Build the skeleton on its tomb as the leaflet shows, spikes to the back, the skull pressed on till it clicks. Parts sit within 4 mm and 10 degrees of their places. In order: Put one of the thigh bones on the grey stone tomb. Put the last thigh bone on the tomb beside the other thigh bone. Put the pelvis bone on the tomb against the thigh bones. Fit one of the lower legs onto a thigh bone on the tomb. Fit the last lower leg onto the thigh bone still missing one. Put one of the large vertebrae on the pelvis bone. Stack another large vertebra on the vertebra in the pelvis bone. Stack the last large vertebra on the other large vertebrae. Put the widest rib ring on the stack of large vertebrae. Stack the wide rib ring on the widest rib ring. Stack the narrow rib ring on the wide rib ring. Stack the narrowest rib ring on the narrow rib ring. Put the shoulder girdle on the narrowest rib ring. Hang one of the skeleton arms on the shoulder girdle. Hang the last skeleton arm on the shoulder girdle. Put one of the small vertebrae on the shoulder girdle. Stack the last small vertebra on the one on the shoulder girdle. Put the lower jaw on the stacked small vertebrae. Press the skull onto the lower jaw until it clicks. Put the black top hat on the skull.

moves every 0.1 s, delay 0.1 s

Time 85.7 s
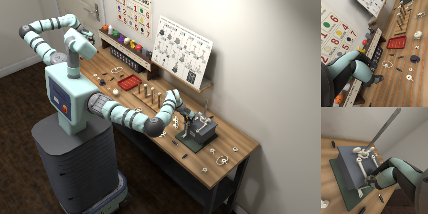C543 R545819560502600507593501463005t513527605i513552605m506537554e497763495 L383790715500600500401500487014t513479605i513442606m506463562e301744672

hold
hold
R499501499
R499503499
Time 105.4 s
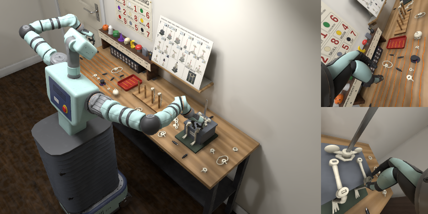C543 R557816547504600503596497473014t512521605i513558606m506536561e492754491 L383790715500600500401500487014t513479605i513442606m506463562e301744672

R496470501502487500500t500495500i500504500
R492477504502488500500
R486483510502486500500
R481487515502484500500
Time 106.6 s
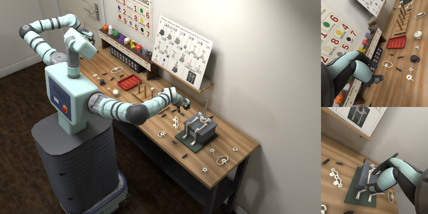C543 R534800565496599513590498543021t512516605i513562606m506537562e479735488 L383790715500600499401500487014t513479605i513442606m506463562e301744672

R474501520502482502500
R473501521503482502500
R473501521502483502500
R474501521502485502500
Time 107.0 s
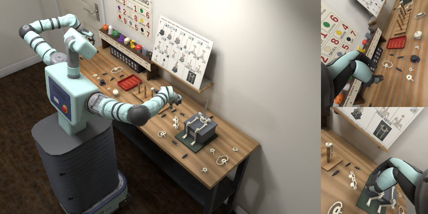C543 R521801576489598514573498568021t512516605i513562606m506537562e482738488 L383790715500600500401500487014t513479605i513442606m506463562e301744672

R478500517502488502500
R484500512501491502500
R491500506
hold
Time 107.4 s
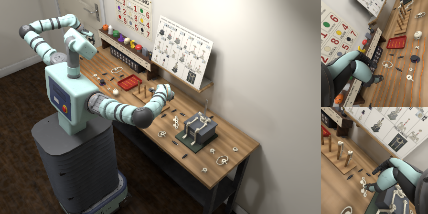C543 R513802583485598514561499579021t512516605i513562606m506537562e485742489 L383790715500600499401500487014t513479605i513442606m506463562e301744672

hold
hold
B500502503
B499506512
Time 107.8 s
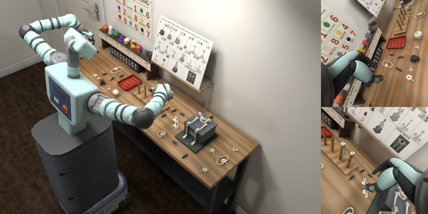C543 R513802584484598514561499580021t512516605i513562606m506537562e485742490 L383789715500600500401500487014t513479605i513442606m506463562e300744672

B498512525
B497518537
B496524548
B495529558
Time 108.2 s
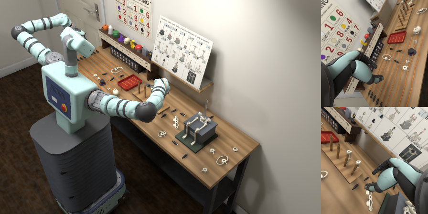C543 R506802599483598512553499585021t512516605i513562606m506537562e487742500 L365789718500600500402500478014t513479605i513442606m506463562e289744669

B494532565
B494534570
B494536573
B493536574
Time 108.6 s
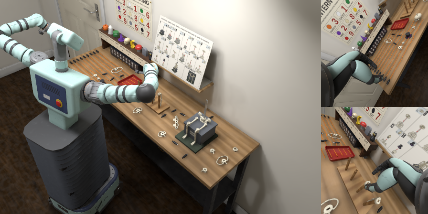C543 R481802637481598508532499595021t512516605i513562606m506537562e485742539 L316790721500600500410500456014t513479605i513442606m506463562e252744653

B493535571
B494533567
B495530560
B495525551
